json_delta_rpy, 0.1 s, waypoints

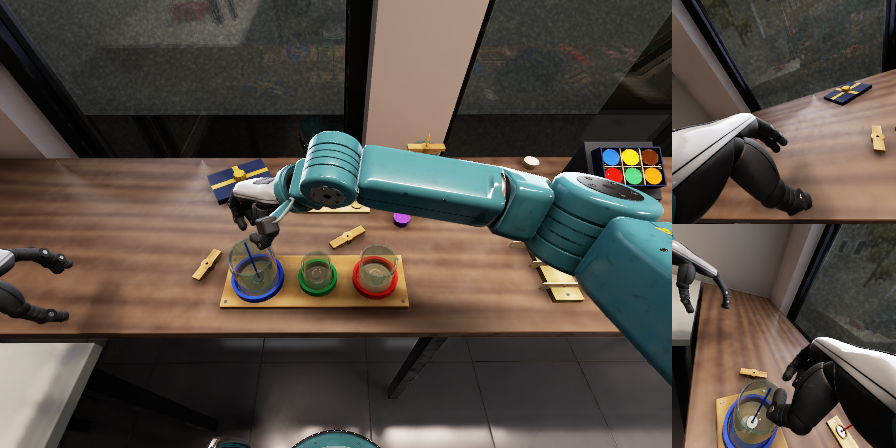R 435 144 986, -17 30 -94, 72 69 9, 7, tips 18 31 105, 18 62 107, 6 43 74. L 350 426 964, 24 -27 -94, -90 -41 -11, 73, tips 15 -3 124, 21 -91 126, 4 -91 125. Base. Head 0 51. Camera 132 0 1393, 63 0 -78, 0 -100 0

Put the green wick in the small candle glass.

{"right": {"position": {"x": 60.0, "y": -40.0, "z": 0.0}, "rotation": {"roll": -0.1, "pitch": 0.5, "yaw": -14.7}, "thumb": {"thumb_x": 0.0, "thumb_y": 0.0, "thumb_z": 0.5}, "index": {"index_x": 0.6, "index_y": 0.6, "index_z": 0.4}, "middle": {"middle_x": 0.0, "middle_y": 0.3, "middle_z": -0.1}}, "left": {"position": {"x": 0.5, "y": -1.0, "z": 0.0}, "rotation": {"roll": 0.0, "pitch": 0.1, "yaw": -0.4}, "grip": 0.77, "thumb": {"thumb_x": 0.2, "thumb_y": 0.8, "thumb_z": -0.4}, "index": {"index_x": -0.1, "index_y": 1.9, "index_z": 0.1}, "middle": {"middle_x": 0.0, "middle_y": -0.2, "middle_z": 0.0}}, "base": {"forward": -0.1, "left": -0.2, "turn_left": 0.0}}
